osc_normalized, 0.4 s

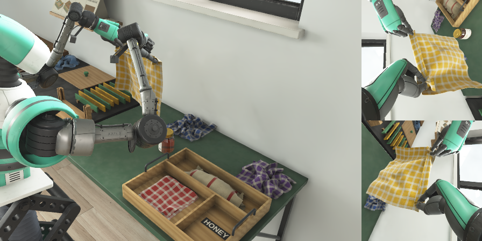R 563 -68 421, 68 -22 -70, 31 95 0, 0, tips 15 41 125, 17 54 126, 7 45 63, -10 43 56, -22 42 51. L 561 149 421, 67 22 -71, -31 95 0, 0, tips 16 -40 123, 17 -55 124, 7 -45 63, -10 -42 56, -22 -42 51. Base. Camera -236 -982 888, 62 59 -52, 70 -71 5

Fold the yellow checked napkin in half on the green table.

[0.000, 0.002, 0.000, 0.000, 0.000, 0.000, 1.00, 0.000, 0.000, 0.000, 0.000, 0.000, 0.000, 0.000, 0.000, 0.000, 0.000, 0.000, 0.000, 0.000, 0.000, 0.000, 0.000, 0.000, 0.000, 0.000, 0.000, 0.000, 1.00, 0.000, 0.000, 0.000, 0.000, 0.000, 0.000, 0.000, 0.000, 0.000, 0.000, 0.000, 0.000, 0.000, 0.000, 0.000, -0.009, 0.295, 0.002]
